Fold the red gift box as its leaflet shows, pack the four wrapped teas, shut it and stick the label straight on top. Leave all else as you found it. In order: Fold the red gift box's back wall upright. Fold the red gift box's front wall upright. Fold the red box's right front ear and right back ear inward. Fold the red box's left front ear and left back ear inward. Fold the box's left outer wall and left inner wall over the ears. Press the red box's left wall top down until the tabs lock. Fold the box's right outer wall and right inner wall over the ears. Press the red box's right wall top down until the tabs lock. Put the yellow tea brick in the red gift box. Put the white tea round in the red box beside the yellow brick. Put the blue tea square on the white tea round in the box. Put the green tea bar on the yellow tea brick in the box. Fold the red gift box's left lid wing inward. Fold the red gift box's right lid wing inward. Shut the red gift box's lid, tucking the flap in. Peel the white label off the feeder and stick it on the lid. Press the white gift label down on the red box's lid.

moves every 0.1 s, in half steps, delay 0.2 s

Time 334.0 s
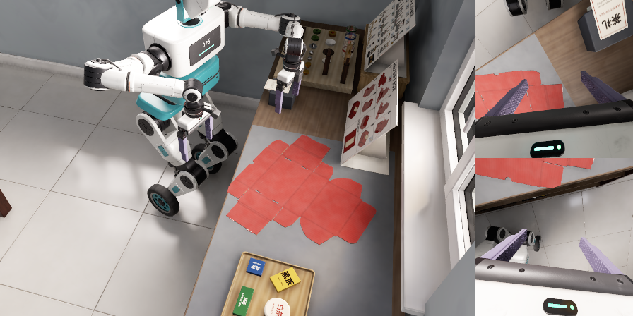C547 R468787520500600500442500418128e394708524 L556787587500600500558500581128e560741659

hold
R500494500 L500494500
R500480500e500482500 L500480500e500482500
R500468500e500464500 L500468500e500466500
R500464500e501460498 L500464500e500460500
R500472500e501470498 L500474500e500470500
R500486500e500484500 L500486500
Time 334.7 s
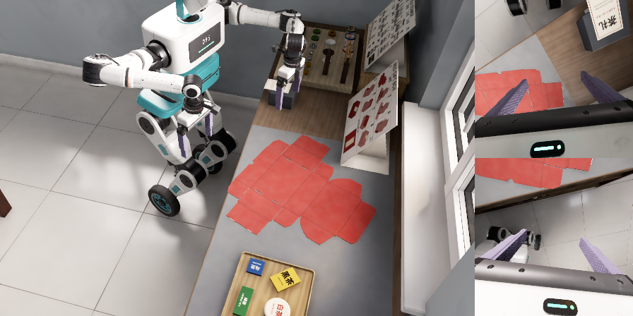C547 R468781520500600500442500418128e394702524 L556781587500600500558500581128e560735659

hold
hold
hold
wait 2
B497500494
B492500482
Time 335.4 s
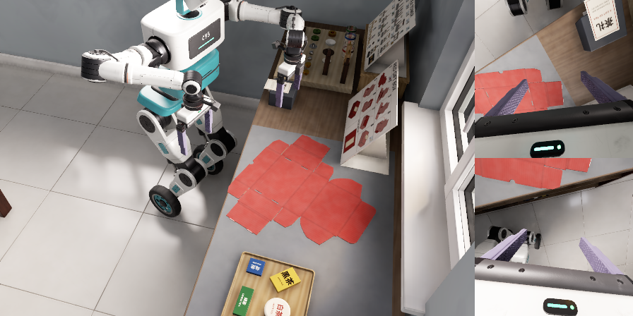C547 R468779520500600500442500418128e394700524 L556779587500600500558500581128e560733659

B486500469
R496500500 L496498498 B480501457
B476501446
L498500499 B472502437
L498500499 B469502431
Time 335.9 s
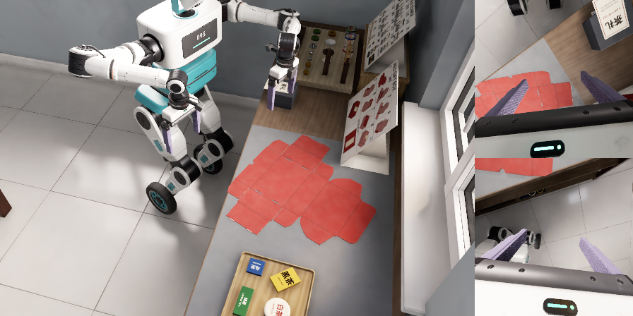C547 R453779522500600500435500424128e379700532 L546779581499600500565501576128e557733652

B467502428
R497498501 B467502427
B468502428
B470502432
B472502438
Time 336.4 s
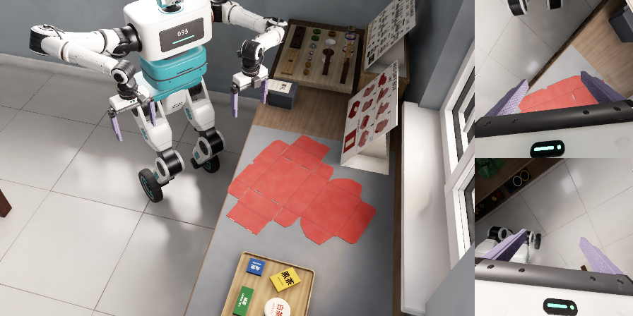C547 R407779535500600500417500444128e339701565 L513779567500600500583500556128e542733633

R503500499 B476502447
B481501457
B487500469
L503502499 B493500483
R503500499 B499500493
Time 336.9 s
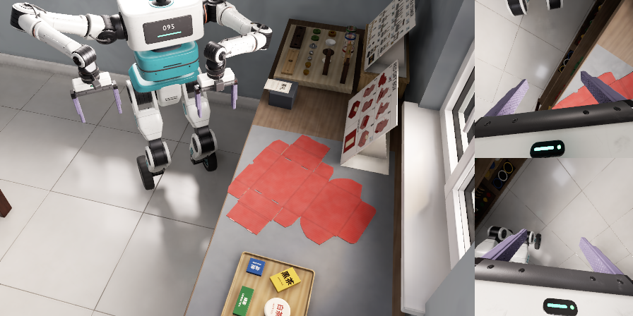C547 R373779556500600500407500463128e313701600 L483779564500600500593500537128e526733621

R505500498 L504500500 B507500494
B517500487
R499502497 B526499477
L497502496 B535499469
B543499462
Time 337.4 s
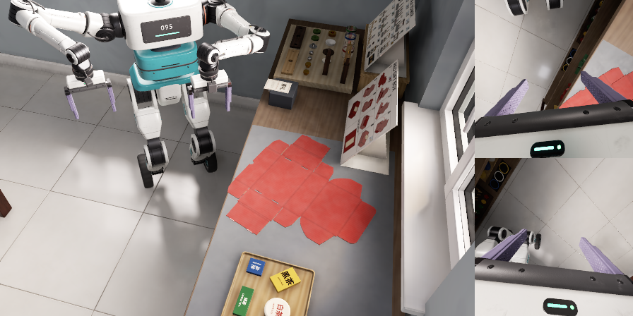C547 R368779556500600500405500469128e310700603 L478779557500600500595501531128e524733610

R498502499 B551498456
B556497451
B561497447
B564497444
R500500500 B566496442
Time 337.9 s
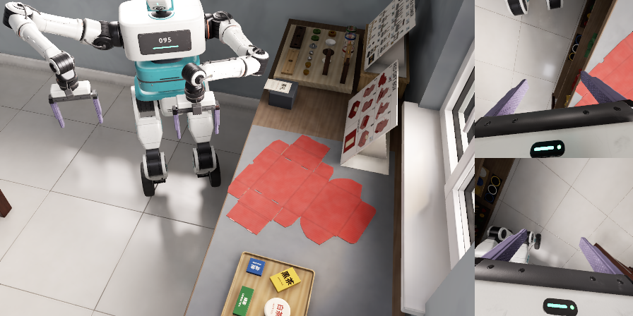C547 R357779542500600500401500483128e307701597 L466779527500600500599500517128e520733576

B567496441
L497500501 B567496442
B564497444
B560497447
B556498451
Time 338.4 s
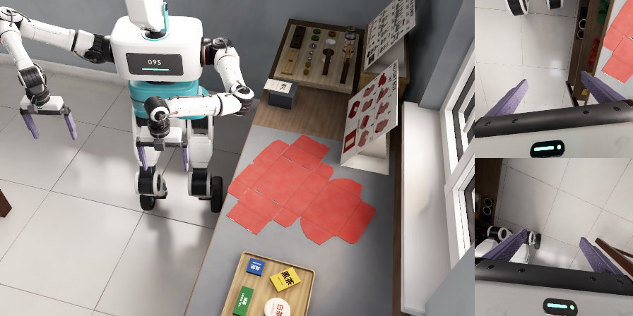C547 R338779523500600500400500505128e301701588 L441779485500600500600500495128e504733520

B550498457
B542498463
R502498501 B534499470
L502498501 B525500478
B516500486
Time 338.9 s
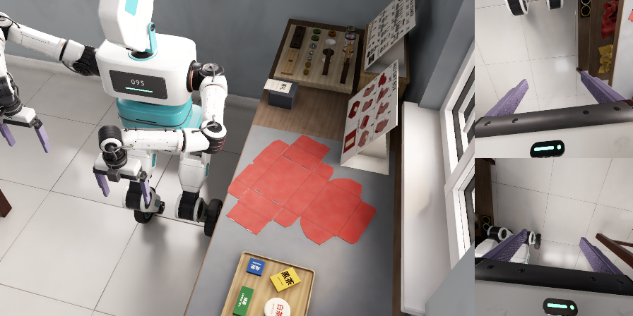C547 R318779511500600500403500524128e294701582 L412779454500600501597500476128e479733474

B507500494
L501498503 B502500502
B501500509
R501500498 B502500516
B503500523
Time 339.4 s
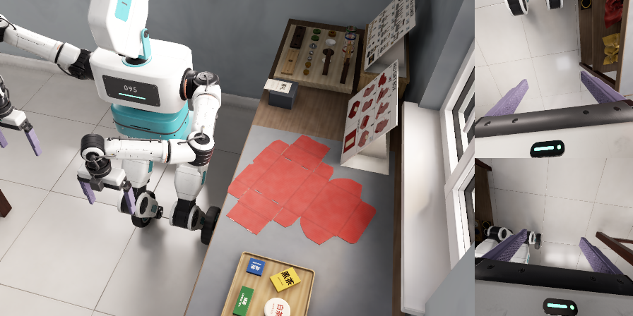C547 R314779509500600500404500527128e293700580 L406779449500600500596500473128e476733469

R501500498 B505500530
L503500499 B506500536
B506500542
B507500548
B508501553
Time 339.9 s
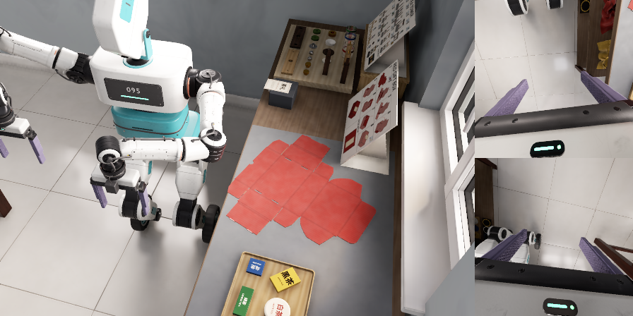C547 R321779497500600500402500518128e293700565 L419779446500600500598500482128e486733473

R501500498 B509501558
B509501564
L502500501 B509500568
B510500571
B511501574
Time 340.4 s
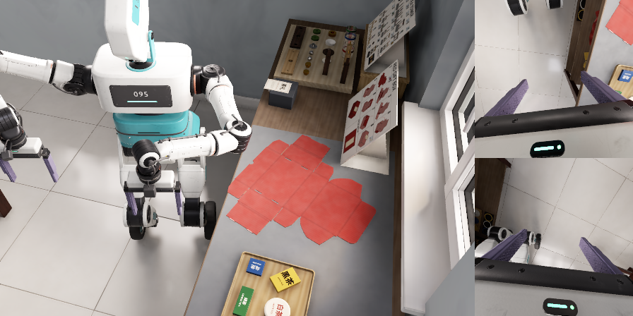C547 R339779472500600500400500496128e297700533 L446779443499600500600501503128e505733484

R501500498 B511501578
R503500499 B511501580
B511501581
B512501582
B512501583
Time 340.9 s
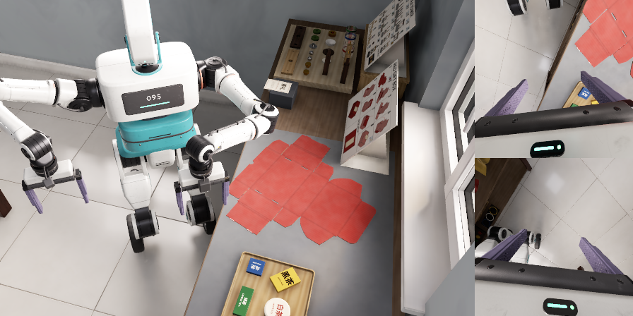C547 R376779444500600500406500465128e319700485 L486779451499600500594501535128e531733511

B512501583
B511501582
B511501580
B511500578
B511500576
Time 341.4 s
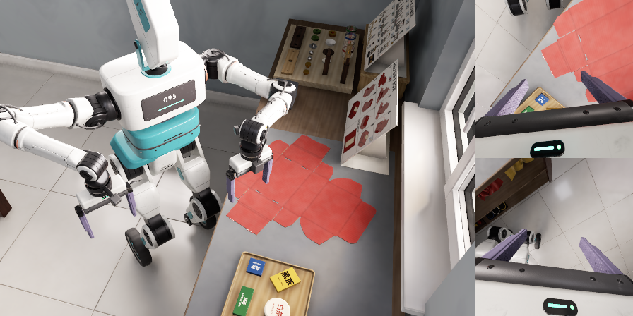C547 R414779430500600500420500439128e345700456 L517779468499600500580501560128e543733536

B511501574
B510501570
B509501566
B509500561
R498500499 B508500556
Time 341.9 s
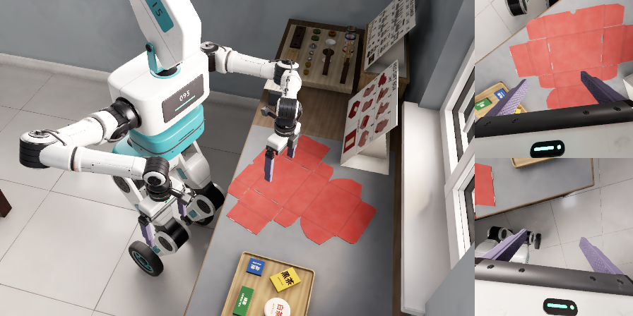C547 R459779428500600500443500418128e388700430 L545779496499600499557501582128e549733571

B507500551
B506501546
L498500499 B506500540
B505500533
R498500499 B504500526
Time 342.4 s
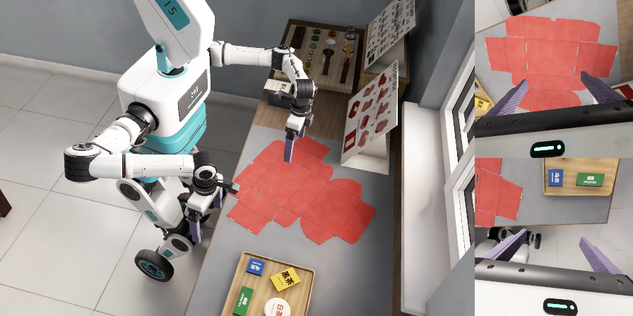C547 R486779434500600500461500408128e415700422 L558779518500600499539501592128e546733591

B503500520
B502500513
R498500499 L499500497 B501500506
R498500499
hold
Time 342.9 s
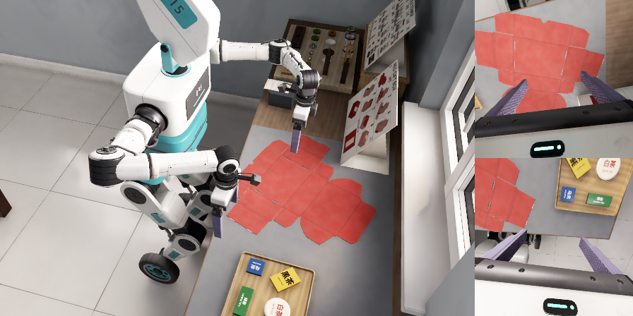C547 R497779438500600500468500405128e425700420 L561779527500600499532501595128e545733598

hold
L502500501
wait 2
R500500500500500500460 L546494481487506482472e500484518
R500500500500500500460 L595486459472514463500e500476531
R500500500500500500460 L626468452467520447500e500494534
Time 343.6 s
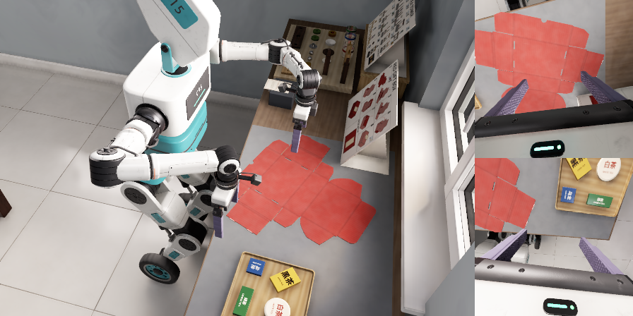C547 R497779438500600500468500405128e425700420 L561779527500600500532500595128e545733598

L643448450468526436500e500510534
R500500500500500500460 L643424454471530429500e499508540
R500500500500500500460 L635404461477532423500e498500544
R500500500500500500462 L619382467482536417500
R500500500 L600364468490540411500
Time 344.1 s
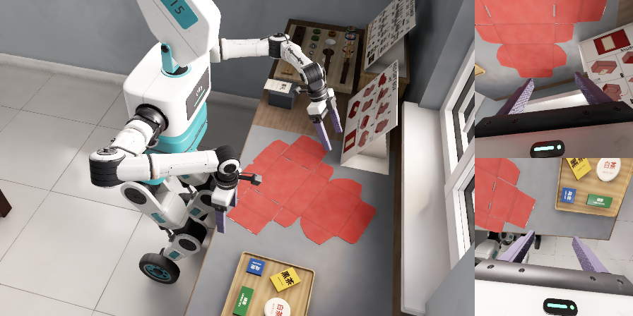C547 R497779438500600500468500405088e425700420 L595768515544585469553504585100e545731606

L572354470499540407500
L543352468505540403500
L511360465512542403500e495498531
L483374464518540404500e495496527
L453392460523540404500e495498522
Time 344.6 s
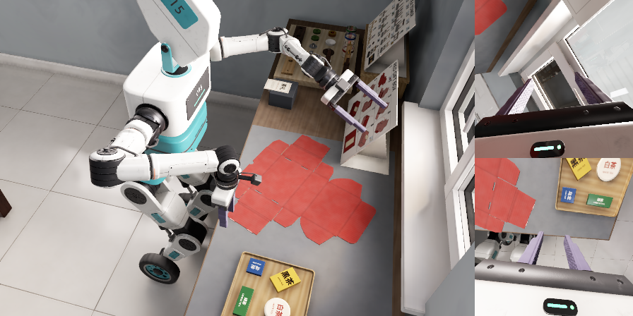C547 R497779438500600500468500405050e425700420 L618732507576530442565456562100e544731615

L430414457526540406500
L415444456530538407500
L402470454533538409500
L392504456536540413500
L388530460538540414500
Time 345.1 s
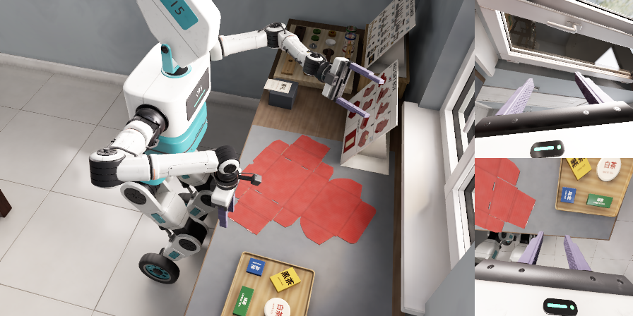C547 R497779438500600500468500405050e424701420 L604706495553486416515405526100e542730621

L389560470541540416500
L393586476545542417500
L402612490546546420500
L412632504548548424500
L430646522551546427500
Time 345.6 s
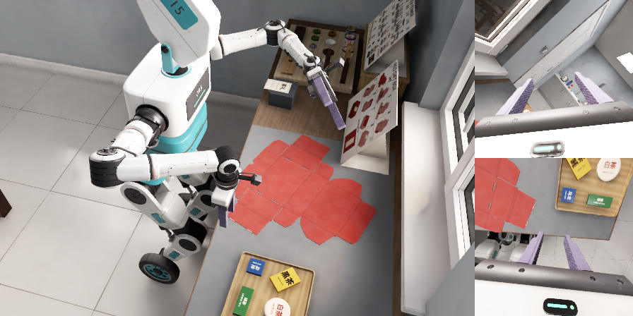C547 R497779438500600500468500405050e424701420 L574717486507498400441419498100e542727622

L445650537551548432500
L464650556553548437500
L481648571555548441500
L495640588557548446500e499466477
L510630602559548452500e498464474
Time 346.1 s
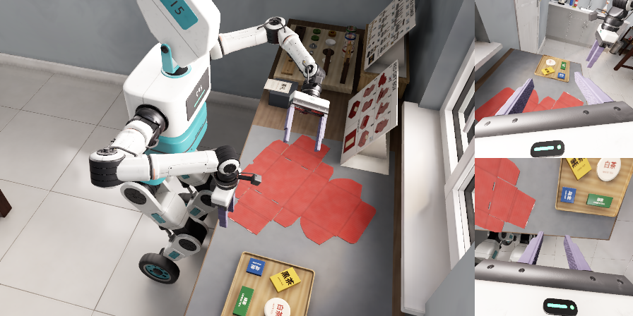C547 R497779438500600500468500405050e424701420 L557757493479549416404475509100e542723620

L524614618561548455500e498468470
L534598626563546461500e496470469
L535568615557538469500
L531542593546528476500
L518520552527516487500
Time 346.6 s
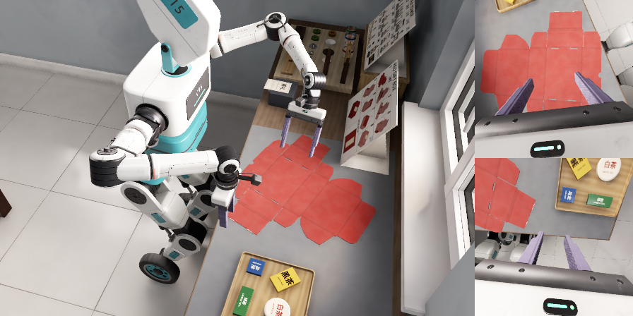C547 R497779438500600500468500405050e425700420 L561793526486595472415503552100e541714612

hold
hold
hold
hold
hold
